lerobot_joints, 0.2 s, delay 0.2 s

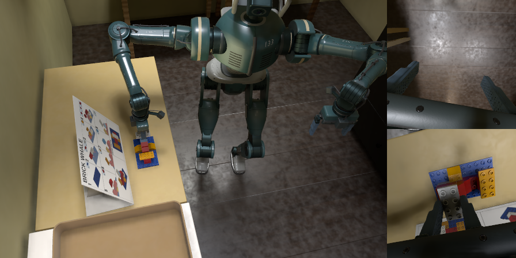R joints 25 96 -47 115 -95 68 -80, 320 -452 111, 0 -1 -100, 98 21 0, 31. L joints 120 46 -104 92 110 -97 44, 477 246 351, 0 0 -100, 0 100 0, 110. Torso joints 354. Base. Camera 1158 -295 1292, -59 5 -81, 2 100 4
{"right_j1.pos": 25.5, "right_j2.pos": 95.9, "right_j3.pos": -47.1, "right_j4.pos": 115.3, "right_j5.pos": -95.0, "right_j6.pos": 68.3, "right_j7.pos": -79.5, "right_grip.pos": 28, "left_j1.pos": 119.5, "left_j2.pos": 46.3, "left_j3.pos": -104.4, "left_j4.pos": 91.9, "left_j5.pos": 110.3, "left_j6.pos": -96.7, "left_j7.pos": 44.2, "left_grip.pos": 100, "t1.pos": 354.4, "forward.pos": 0.0, "left.pos": 0.0, "turn_left.pos": 0.0}

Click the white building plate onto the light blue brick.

{"right_j1.pos": 25.4, "right_j2.pos": 96.3, "right_j3.pos": -47.4, "right_j4.pos": 115.4, "right_j5.pos": -94.9, "right_j6.pos": 67.8, "right_j7.pos": -79.6, "right_grip.pos": 1, "left_j1.pos": 119.5, "left_j2.pos": 46.3, "left_j3.pos": -104.4, "left_j4.pos": 91.9, "left_j5.pos": 110.3, "left_j6.pos": -96.7, "left_j7.pos": 44.2, "left_grip.pos": 100, "t1.pos": 354.4, "forward.pos": 0.3, "left.pos": -0.1, "turn_left.pos": 0.0}
